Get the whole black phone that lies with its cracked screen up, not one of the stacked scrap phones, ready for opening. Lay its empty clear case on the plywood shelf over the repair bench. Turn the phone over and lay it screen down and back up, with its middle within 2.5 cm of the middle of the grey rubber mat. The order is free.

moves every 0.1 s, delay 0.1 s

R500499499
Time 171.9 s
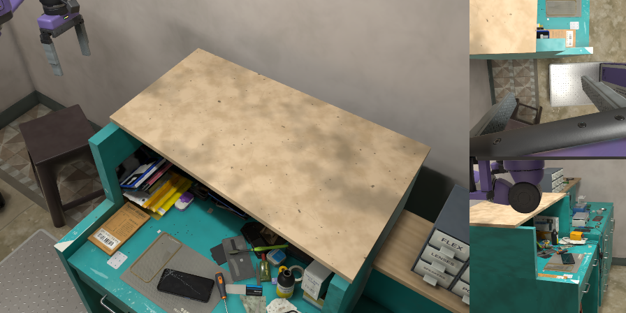C547 R389703525506599485460489409110e354666609

R503502495500498499500
R508507487501496497500
R514512478501493496500
R520517471501490494497e522486482
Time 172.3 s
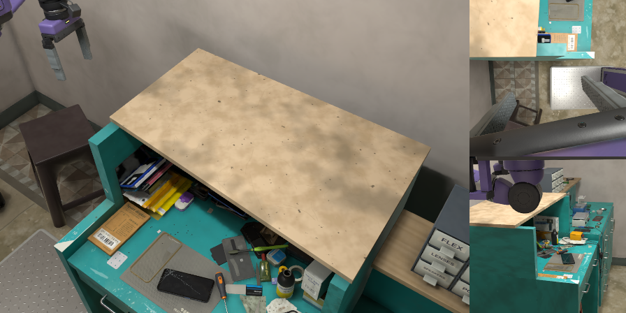C547 R391705522509599487463491407110e357665607

R524520466501488493500e526483477
R526521463501487492496e531482471
R527522461501487491500e537488466
R527523461501487491500e544503461
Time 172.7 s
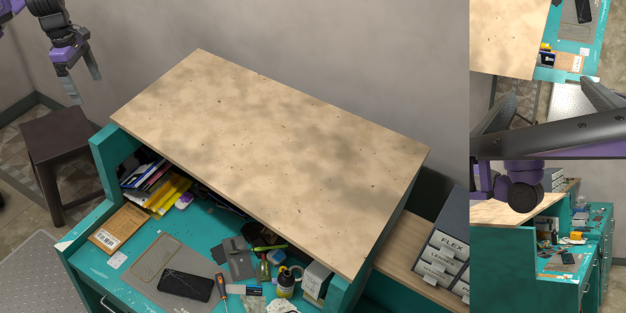C547 R404716505523597493483497402106e373657593

R527525462501486491500e544506457
R526527463501486491500
R524529465501486491500
R522531466501486492497
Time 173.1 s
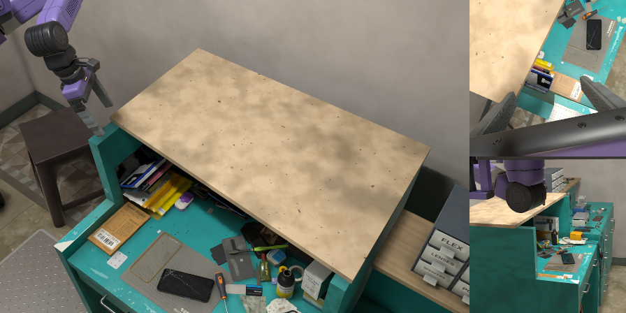C547 R414727491534594500501500400106e387658578

R521533468502486493500
R520536471502486493500
R518539473502486493500
R516541475502486493497e519522449
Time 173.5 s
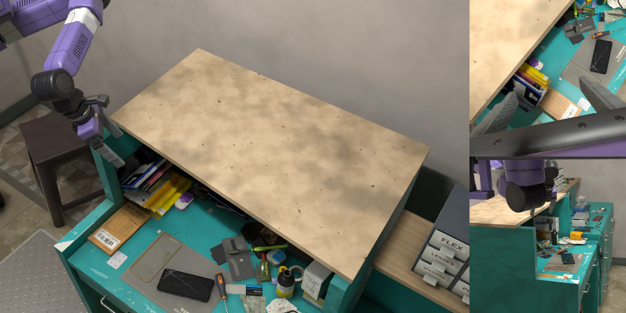C547 R424743477542590511523502403103e401663556

R514542478502486494500
R512544480502486495500
R511546482502487495500
R509547484502487495500
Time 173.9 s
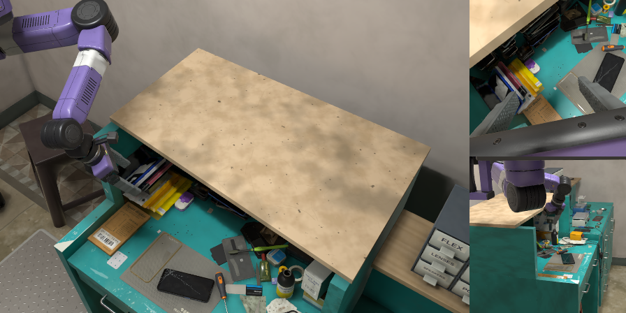C547 R431765467545586525545502411100e409679530

R508547486502487496500e502535461
R507548486502487496497
R507548486502487496500
R507548486502488496496
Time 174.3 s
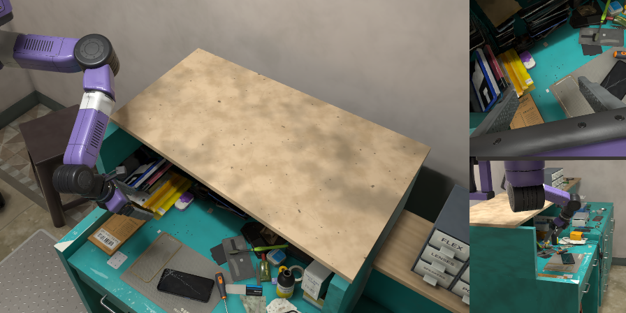C547 R435786460543582537562503422097e409696513

R507547486502488496500e488539461
R507548486502487496500e484536460
R506545487501488496500
R505540488501490497500
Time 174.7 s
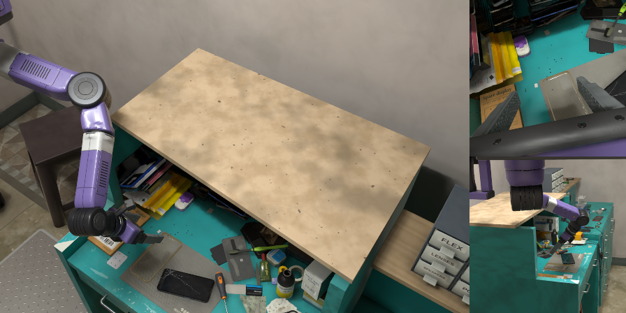C547 R438808454539578548576501435096e402713496

R504531491501492498500
R502522494501494498500
R501512497
R500504499
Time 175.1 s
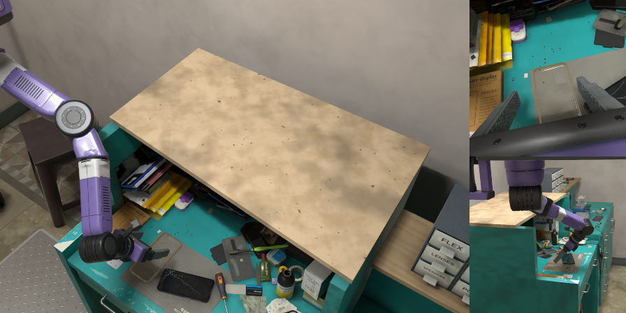C547 R440818451536576553582501443096e395723486

hold
hold
hold
hold
R499498500
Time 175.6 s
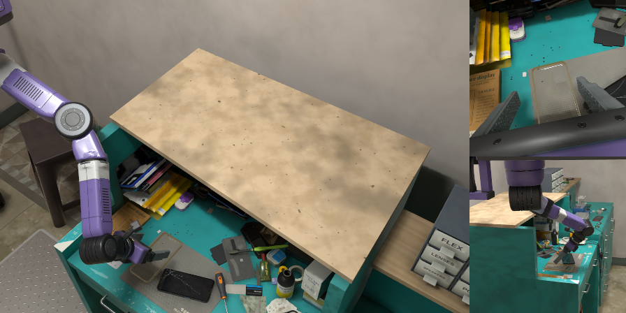C547 R440818451537576553582500442096e395723486

R499497500
hold
hold
R500500501500499500497
R504508503
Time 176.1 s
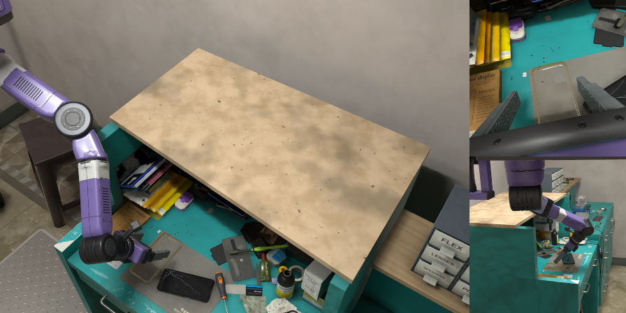C547 R440818451537576553582500443096e395723486

R508517504500500500497
R507522503
R504521502
R500516501
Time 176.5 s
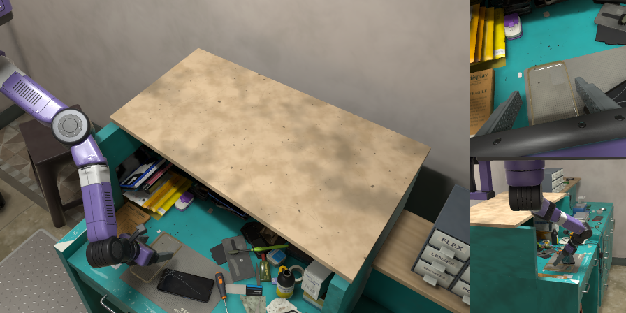C547 R443826452536577553582501443090e390729482

R499510500
R499504500
hold
R500499500
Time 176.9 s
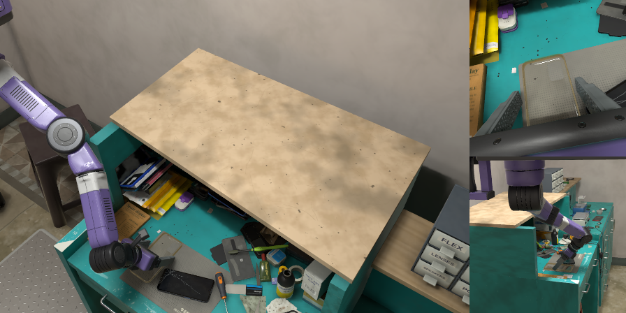C547 R443830453536576553582501443090e389731481

R500499500500500500497
hold
hold
R499498500499500499497
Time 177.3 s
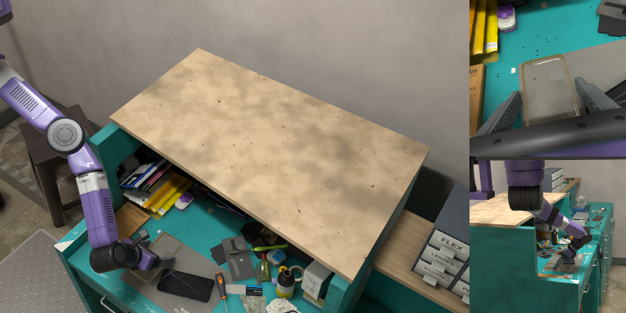C547 R443830453536576553582501443087e388731481

hold
R499499501500500500497
hold
R499499500500500500497
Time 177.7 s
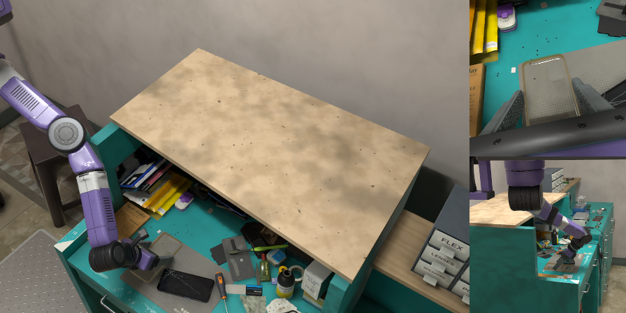C547 R443830453537577553582500443081e389731482

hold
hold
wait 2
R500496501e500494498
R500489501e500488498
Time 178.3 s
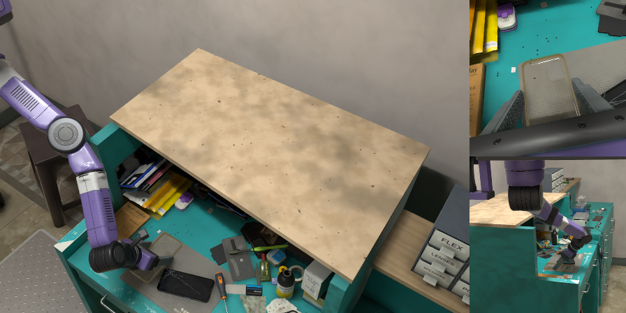C547 R443830453537577553582500443080e389730481

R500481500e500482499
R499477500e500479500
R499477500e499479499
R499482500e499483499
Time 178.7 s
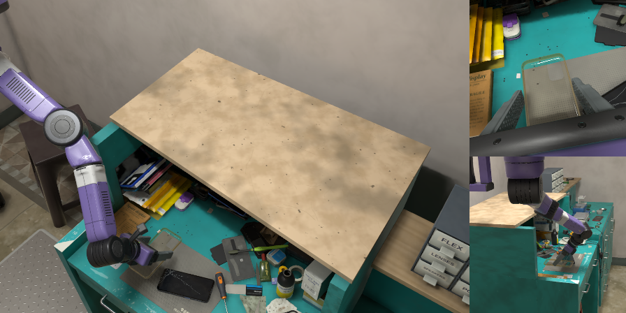C547 R443821453537577553582500443081e389722481

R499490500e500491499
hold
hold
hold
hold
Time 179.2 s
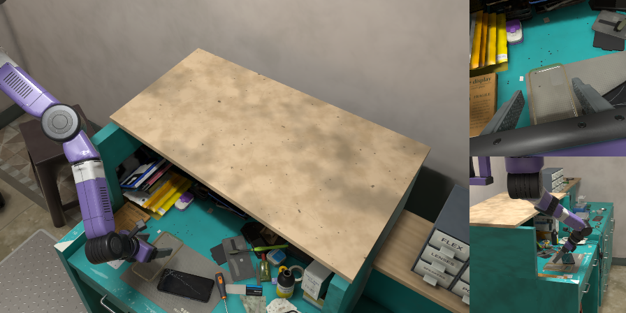C547 R443819453537577553582500443081e389719481

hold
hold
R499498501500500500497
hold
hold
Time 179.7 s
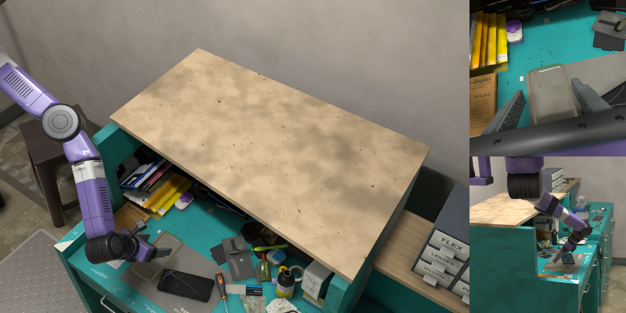C547 R443819453537577553582500443075e389719481

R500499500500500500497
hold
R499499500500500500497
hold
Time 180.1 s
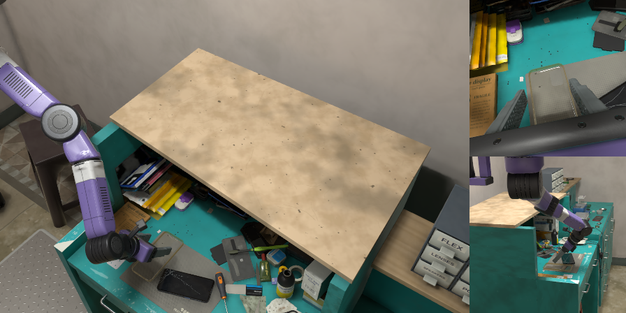C547 R443819453537577553582500443069e389719481

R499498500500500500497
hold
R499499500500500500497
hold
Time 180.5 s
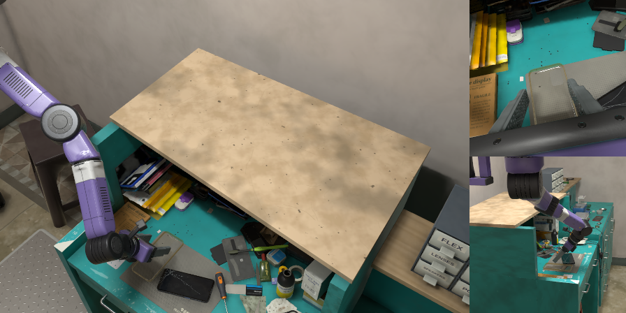C547 R443819453536577553582500443063e389719481

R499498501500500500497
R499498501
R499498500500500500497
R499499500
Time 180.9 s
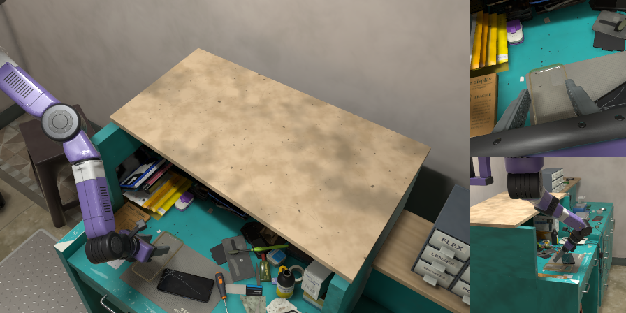C547 R443819453536577553582500443057e389719481

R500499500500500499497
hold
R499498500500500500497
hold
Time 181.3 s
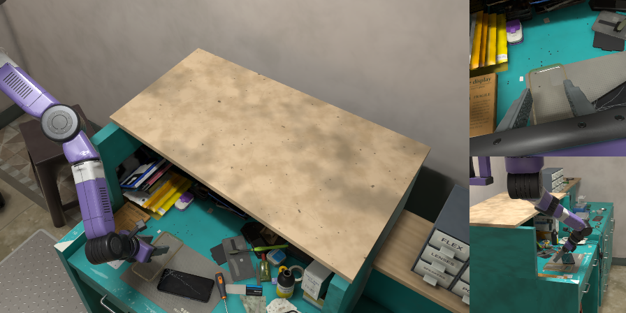C547 R443819453537576553582500443051e388719481

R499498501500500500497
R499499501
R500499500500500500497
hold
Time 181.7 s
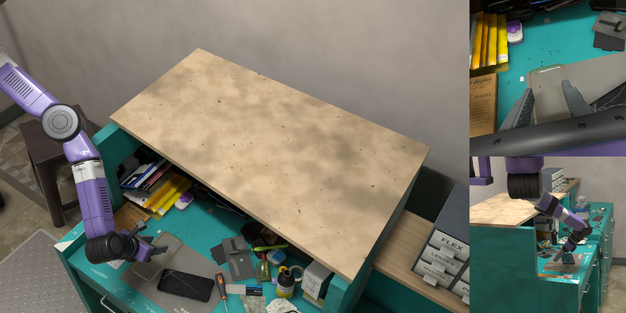C547 R443819453537576553582500443045e388720481

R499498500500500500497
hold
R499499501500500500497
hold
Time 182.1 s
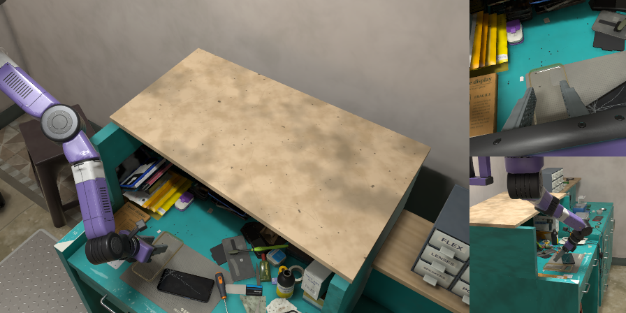C547 R443819453536576553582500443039e388719481

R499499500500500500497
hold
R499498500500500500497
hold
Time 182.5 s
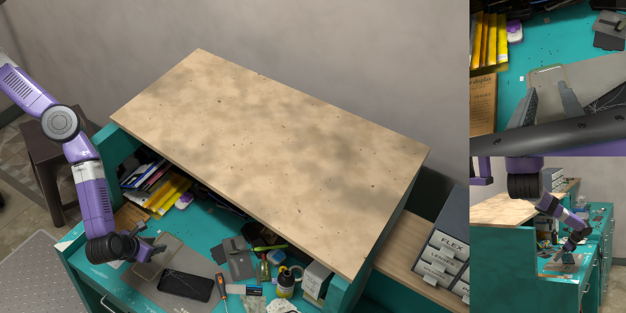C547 R443819453536576553582500443033e388720481

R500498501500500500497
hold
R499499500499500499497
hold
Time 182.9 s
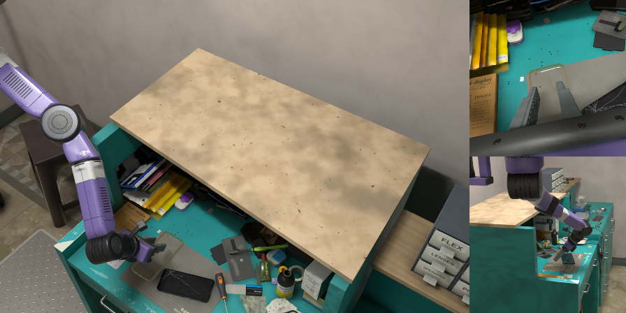C547 R443819453536576553582501443030e388719481

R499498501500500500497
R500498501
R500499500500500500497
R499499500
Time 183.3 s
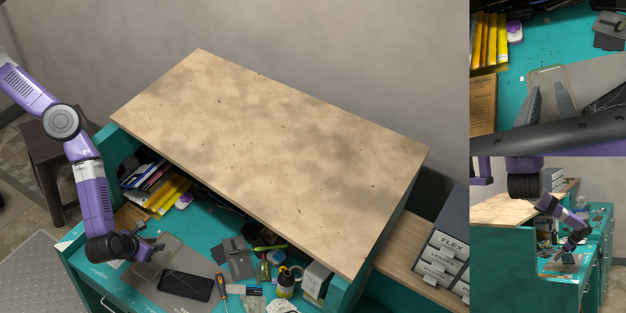C547 R443819453537577553582500443021e389719481

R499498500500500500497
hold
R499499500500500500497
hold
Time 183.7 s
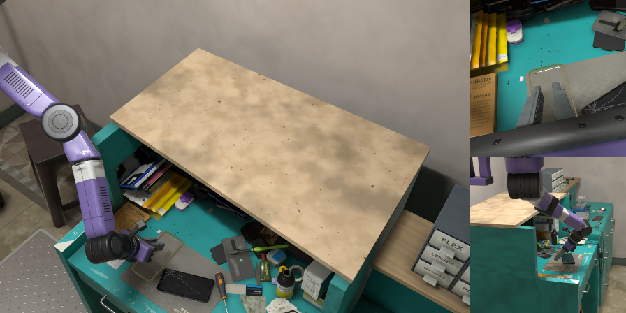C547 R443819453536577553582500443015e389719481

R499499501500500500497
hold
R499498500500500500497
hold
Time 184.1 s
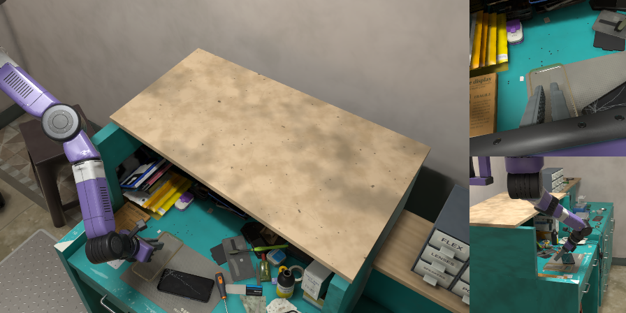C547 R443819453536577553582500443007e389719481

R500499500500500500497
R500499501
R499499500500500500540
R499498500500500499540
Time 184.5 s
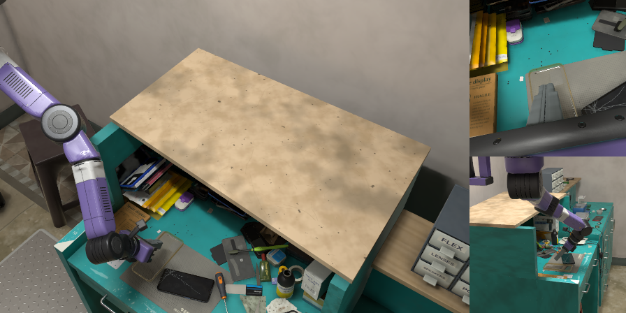C547 R443819453536577553582500443000e389720481

R499498500500500499540
R499498501500500500540
R499499501500500500540
R499499500500500500524
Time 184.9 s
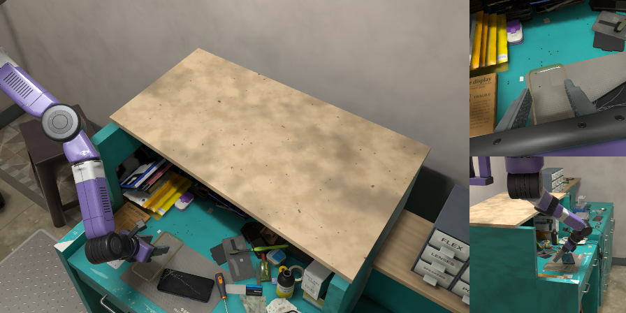C547 R443819453537577553582500443077e389719481

hold
hold
R500499501
R500506501498500502500
